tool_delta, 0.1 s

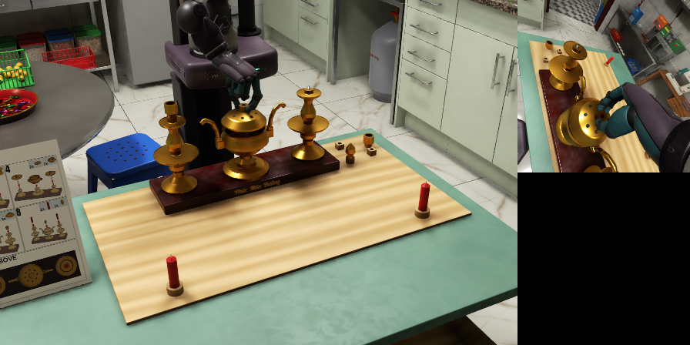R -52 589 1343, 0 100 0, 92 0 -39, 15, tips 14 31 124, 23 59 125, 6 61 125, -10 43 56, -22 42 51. Base. Camera 809, -1 50 86, 100 3 0

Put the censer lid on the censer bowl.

R500499502500500500486t501518494i498492497m499489495r500500500l501499500 B500500500
